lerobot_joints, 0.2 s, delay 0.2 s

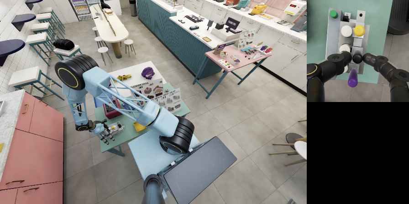R joints -33 60 19 104 134 -40 87, 485 388 208, 0 -29 -96, -100 2 0, 19, tips 0 -24 175, 30 123 158, 0 19 176, -30 123 158. Torso joints 866. Base. Camera 1 168 1164, 47 -28 -84, -51 -86 0
{"j1.pos": -32.9, "j2.pos": 59.8, "j3.pos": 18.7, "j4.pos": 103.8, "j5.pos": 134.1, "j6.pos": -40.4, "j7.pos": 86.6, "grip.pos": 13, "thumb_x.pos": 0.0, "thumb_y.pos": -23.6, "thumb_z.pos": 174.6, "index_x.pos": 30.3, "index_y.pos": 122.6, "index_z.pos": 158.4, "middle_x.pos": 0.0, "middle_y.pos": 19.0, "middle_z.pos": 176.0, "ring_x.pos": -30.3, "ring_y.pos": 122.6, "ring_z.pos": 158.5, "t1.pos": 866.5, "forward.pos": 0.0, "left.pos": 0.0, "turn_left.pos": 0.0}

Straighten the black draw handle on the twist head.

{"j1.pos": -33.0, "j2.pos": 59.8, "j3.pos": 18.7, "j4.pos": 103.9, "j5.pos": 133.9, "j6.pos": -40.3, "j7.pos": 86.7, "grip.pos": 19, "thumb_x.pos": 0.0, "thumb_y.pos": -27.4, "thumb_z.pos": 176.4, "index_x.pos": 30.3, "index_y.pos": 124.6, "index_z.pos": 156.9, "middle_x.pos": 0.0, "middle_y.pos": 25.2, "middle_z.pos": 178.3, "ring_x.pos": -30.3, "ring_y.pos": 124.9, "ring_z.pos": 157.1, "t1.pos": 866.5, "forward.pos": -0.1, "left.pos": 0.0, "turn_left.pos": 0.0}
